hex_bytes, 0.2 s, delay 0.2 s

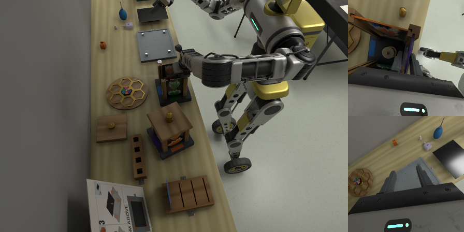R -115 715 1154, -70 71 13, 18 0 98, 54. L 38 848 794, -9 91 40, 98 0 21, 20. Base. Camera 972, -1 84 54, 100 1 0

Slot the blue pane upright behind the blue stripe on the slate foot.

80080080080080080081A8BD80066C800800800D08800800800
